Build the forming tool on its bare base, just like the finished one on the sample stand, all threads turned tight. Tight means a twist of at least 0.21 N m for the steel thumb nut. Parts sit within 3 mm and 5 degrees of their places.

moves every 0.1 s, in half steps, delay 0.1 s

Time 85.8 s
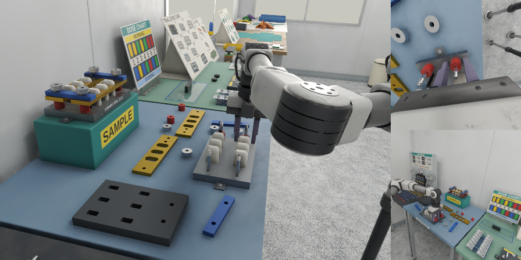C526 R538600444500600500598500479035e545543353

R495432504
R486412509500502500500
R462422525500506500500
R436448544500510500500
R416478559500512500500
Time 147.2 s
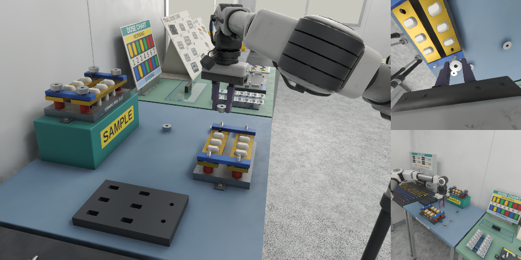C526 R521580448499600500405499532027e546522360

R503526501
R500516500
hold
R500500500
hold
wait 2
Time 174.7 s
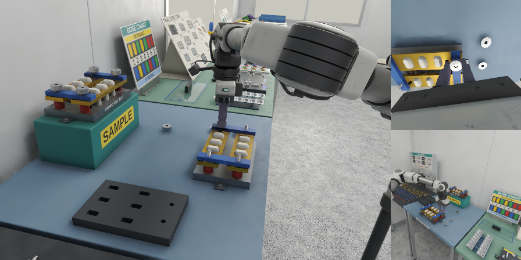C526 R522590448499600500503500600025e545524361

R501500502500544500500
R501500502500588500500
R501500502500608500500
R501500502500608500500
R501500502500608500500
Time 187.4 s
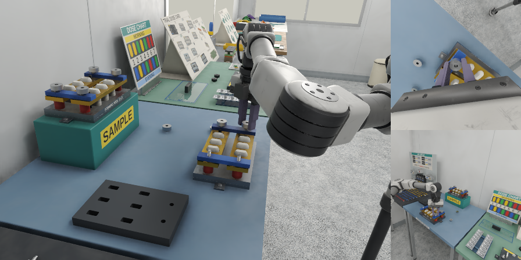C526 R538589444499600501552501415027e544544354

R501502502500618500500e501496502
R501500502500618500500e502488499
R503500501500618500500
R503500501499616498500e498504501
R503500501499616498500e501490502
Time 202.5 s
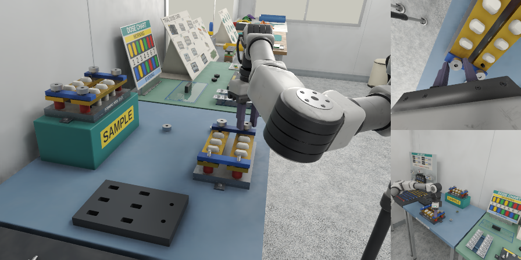C526 R538590445500600500414500448033e543547355

R499500498500406500500
R502500499500386500500
R503500501500384500500e508462493
R500500500502384499500
R500500500500384500500
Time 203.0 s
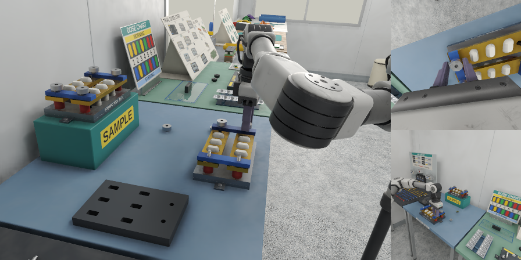C526 R538590444499600500482500402033e545541354

R500500500500384500500
R498500501500384500500
R500500500502384499500
R500500500502384499500
R500500500500384500500
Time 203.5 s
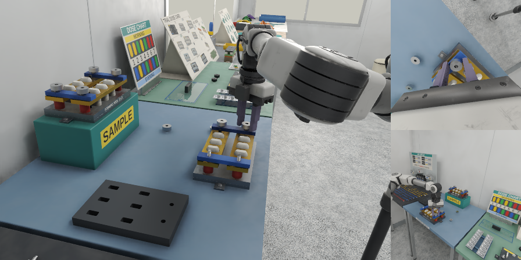C526 R538590445500600501576501435033e547531354

R500500500500384500500
R500500500500384500500e506484500
R500498500500384500500e504492499
R500500500502384499500e501502497
R500500500500384500500e499500498
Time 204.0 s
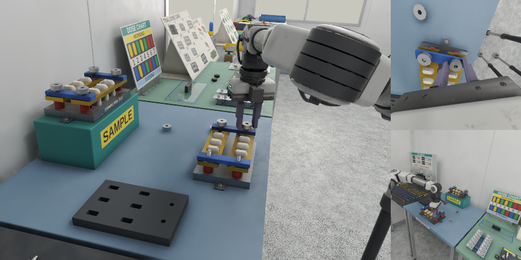C526 R538590444500600501594500533033e549524354

R500500500500384500500e501496502
R500500500500384500500e499504503
R500500500500382500500
R500500500500384500500e498506501
R500500500500384500500e498502501
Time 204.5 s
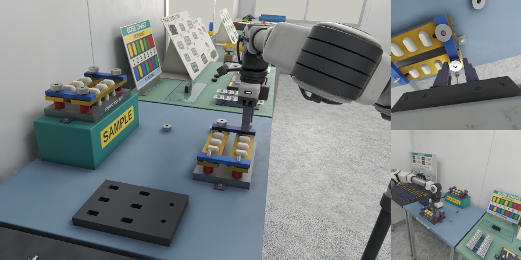C526 R538590444500600501518499598033e550524354

R500500500500384500500e497506499
R500500500500384500500e500498500
R500500500500384500500
R500500500500384500500e512466505
R500500500500390500467e503492501
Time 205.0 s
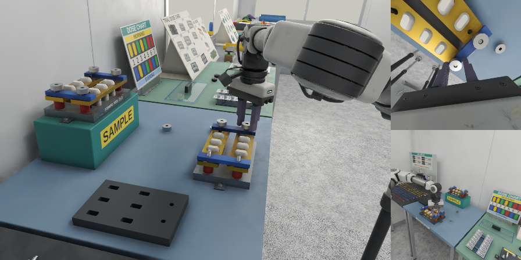C526 R538590444499600501424499565033e550523354

R500500500500424500500e496514499
R500500500500462500500
R500500500500486500500
hold
hold
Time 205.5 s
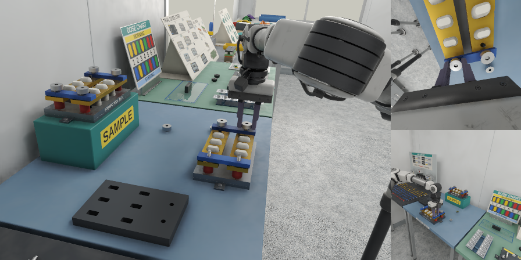C526 R538590444499600501403499523027e550522355

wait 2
R500500500500548500500
R500500500500594500500
R500500500500614500500e484546497
R500500500500616500500
R500500500500616500500
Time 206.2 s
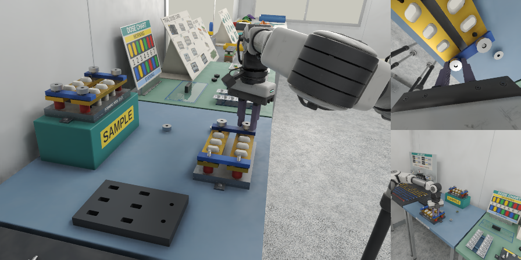C526 R538590444499600501428499569027e548528354

R500500500500616500500
R498500501500616500500e489540499
R498500501500616500500
R499500503500616500500
R499500503500616500500
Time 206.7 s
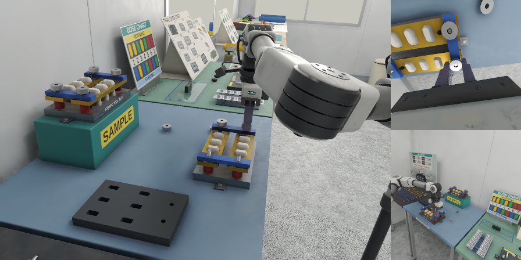C526 R539590444500600501524499597027e546538354

R499500503500618500500e490536508
R499500503501618502500
R499500503501616502500e497514499
R499500503500616500500e500494500
R499500503500616500500
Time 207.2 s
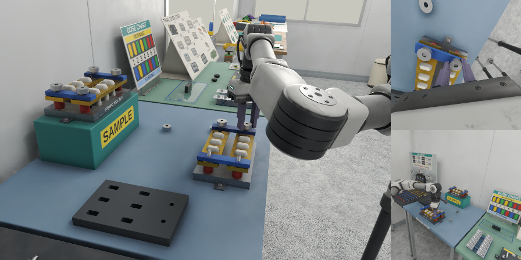C526 R538590444500600500596500528027e544545354

R501500502500616500500e498508501
R501500502502616499500e503490501
R501500504502616499500
R501500504500618500500
R501500502500618500500e499502503
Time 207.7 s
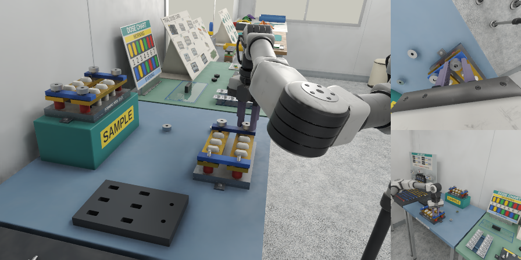C526 R538590444500600501573501431027e544544354

R501500502500616500500e502488499
R501500502500616500500
R501500502500616500500e498508501
R501500502500616500500e502488499
R501500502500616500500
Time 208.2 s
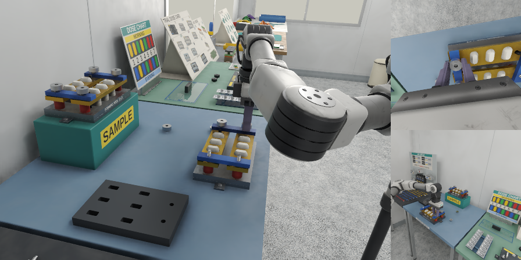C526 R538590444500600501476500403027e544546355

R501500502500610500510
R501500502500572500506
hold
hold
hold
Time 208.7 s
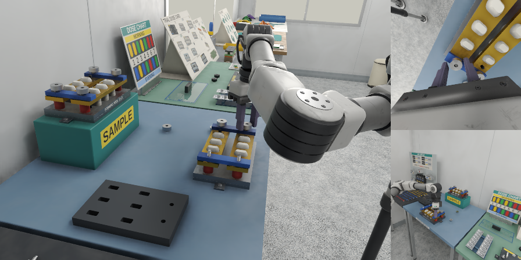C526 R538590445500600501417500444037e543547355

hold
hold
hold
R500500500500458500500
R500500500500414500500
R502500499500394500500
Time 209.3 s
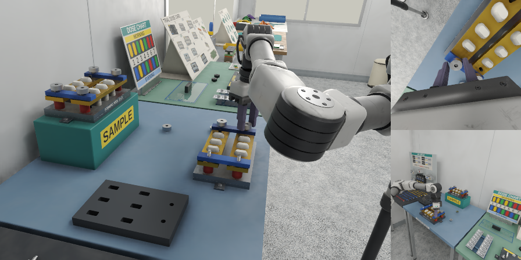C526 R538590445500600501430500428033e544546355

R502500499500394500500
R500500500500392500500
R500500500500392500500
R500500500502392499500
R500500500502392499500
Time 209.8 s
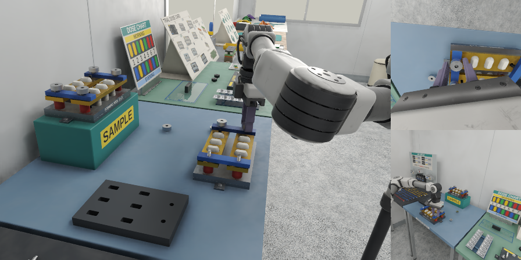C526 R538590445499600500519500402033e545538354

R500500500500392500500e511460496
R500500500500394500500
R500500500500394500500
R500498500502392499500
R500500500502392499500
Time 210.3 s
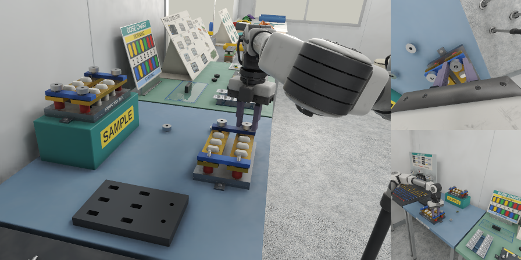C526 R538590445499600500592501460033e548529354

R500500500500392500500e506482500
R500500500500394500500e501498502
R500500500500394500500
R500500500500392500500e498502501
R500498500500392500500
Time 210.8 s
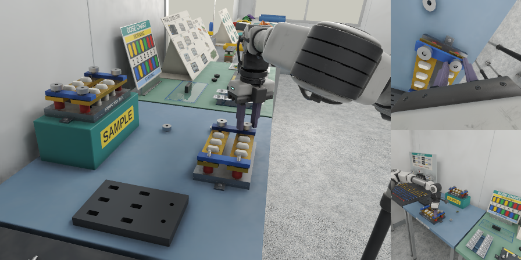C526 R538590444499600500585500553033e550523354

R500500500500392500500e497508499
R499500498500398500467e497510499
R500500500500430500500
R500500500500466500500
R500500500500488500500
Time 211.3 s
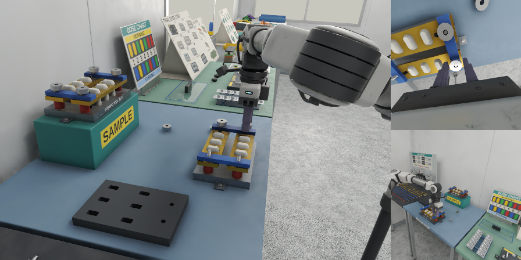C526 R538590444500600500521500598033e549525354

hold
hold
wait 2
R501500502500544500500
R499500503500588500500
R499500503500608500500
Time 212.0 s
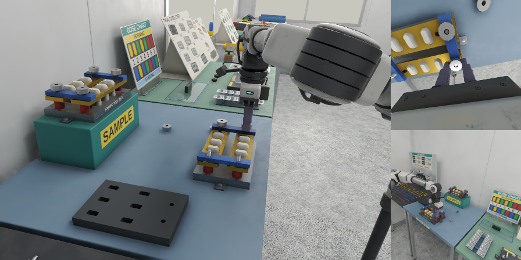C526 R538590444500600500529500596027e549525354

R499500503500608500500
R499500503502610499500e489544497
R501500502502610499500
R501500502502610499500
R501500502500610500500
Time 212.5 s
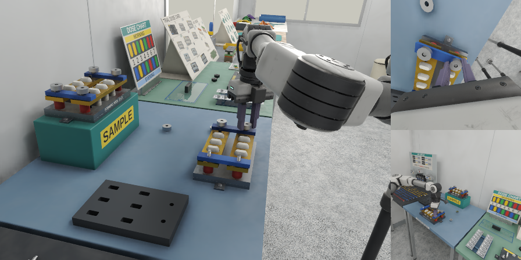C526 R538590444500600500595500531027e546535354

R501500502500610500500
R501500502502610499500
R501500502502610499500
R501500502500610500500e491536505
R501500502500610500500e494522506
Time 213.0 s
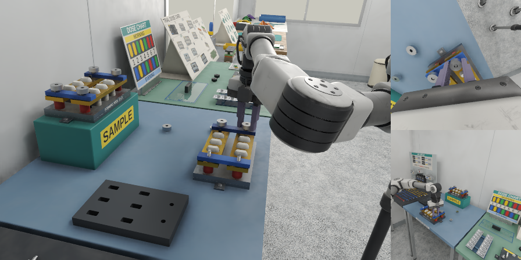C526 R538590444500600501579501438027e545543354

R501500502500610500500e499494504
R501500502500608500500
R501500502500608500500
R501500502500610500500e499500503
R501500502500610500500e502486499
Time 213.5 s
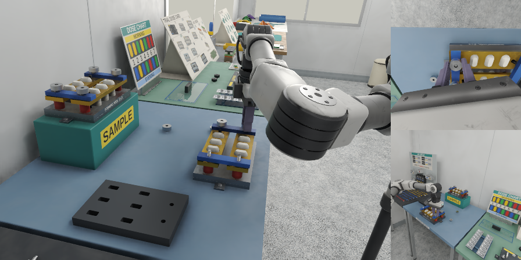C526 R538590444500600500493500400027e544546355

R501500502500610500500
R501500502500602500500
R501500502500566500500
hold
R502500499500506500500
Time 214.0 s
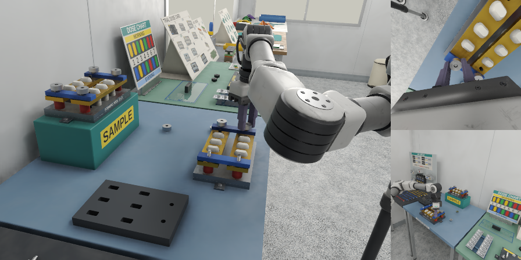C526 R538590444500600500420500440026e543547355

hold
hold
R502500499500528500500
R502500499500552500500
R500500500500542500500
hold
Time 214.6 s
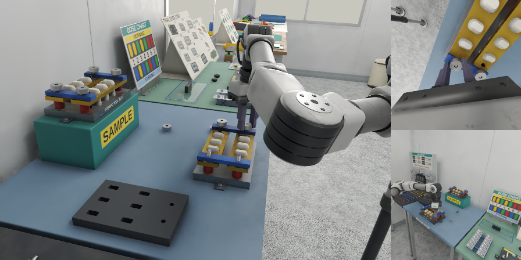C526 R538590444500600500410500457028e543548355

R501500502500504500500
hold
R501500502500502500511
hold
hold
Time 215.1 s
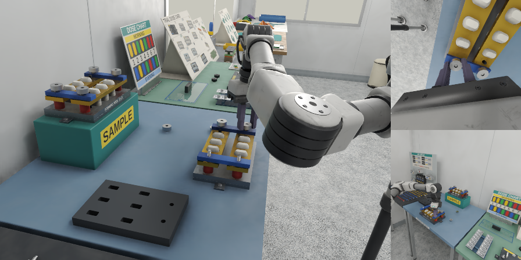C526 R538590444500600500407500463027e543549355

R500500500500500500500
R500498500
R500486500
R498470501500496500500
R495450504500484500500e502452506
